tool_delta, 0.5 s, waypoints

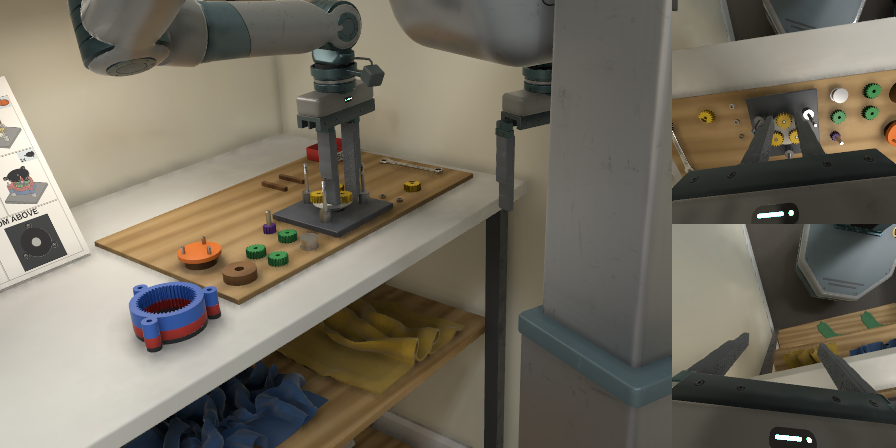R 295 454 1152, 0 100 0, -89 0 -45, 128. L -18 432 1150, 0 100 0, -65 0 -76, 38. Base. Camera 486, -3 39 92, 100 7 0

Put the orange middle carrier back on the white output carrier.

R500500500500500500500 L500500459500500500499 B500500500
